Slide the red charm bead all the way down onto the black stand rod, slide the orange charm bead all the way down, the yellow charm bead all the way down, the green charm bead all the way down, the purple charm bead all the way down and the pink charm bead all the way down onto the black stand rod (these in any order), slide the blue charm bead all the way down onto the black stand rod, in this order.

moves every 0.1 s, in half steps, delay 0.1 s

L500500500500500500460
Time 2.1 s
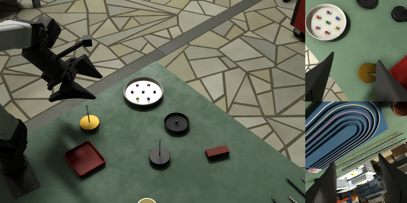C546 R548696314546582535464481591075 L463699452563578497486508401075

L502492501508504499460
L503480503518510500460
L506472505536522501477
L510470510553538505500
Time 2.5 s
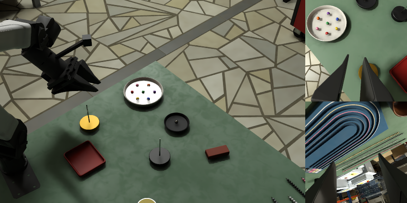C546 R548696314546582535464481591075 L464697452564577499484511402020

L510480516565552509500
L511490522574564514500
L513500526579572518500
L511508527579576520500
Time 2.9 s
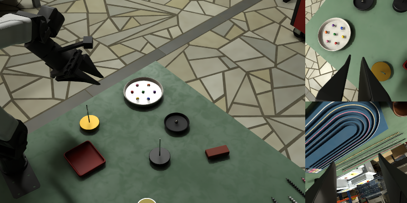C546 R548696314546582535464481591075 L466693453562578505463535414019

L512514530578578522500
L515520533576578523500
L517522537572580525500
L517526542572582525500
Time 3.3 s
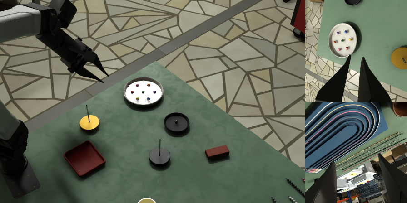C546 R548696314546582535464481591075 L469694456558581510434554448019

L517528542571582527500
L515532538569584526500
L515534535568584527500
L515534538567584529500
